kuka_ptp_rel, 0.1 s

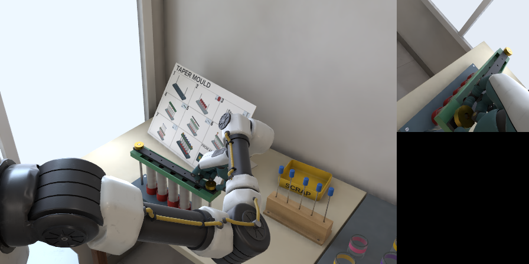R joints 16 52 84 84 -85 -64, 431 -452 949, 0 0 -100, 49 87 0, 16, tips 17 26 106, 17 69 108, 7 44 74, -10 40 66, -21 39 60. Torso joints 431. Base. Camera -426 -314 1729, 82 -10 -56, -11 -99 1

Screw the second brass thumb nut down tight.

PTP_REL {A1 1.24, A2 -0.78, A3 -1.24, A4 -0.50, A5 -2.05, A6 -2.69}
GRIP(12.1)
SET_thumb({thumb_x 0.2, thumb_y -0.8, thumb_z -1.0})
SET_index({index_x 0.0, index_y -3.8, index_z -0.9})
SET_middle({middle_x 0.0, middle_y 0.0, middle_z -1.1})
SET_ring({ring_x 0.0, ring_y 0.0, ring_z -1.0})
SET_little({little_x -0.2, little_y 0.0, little_z -1.1})
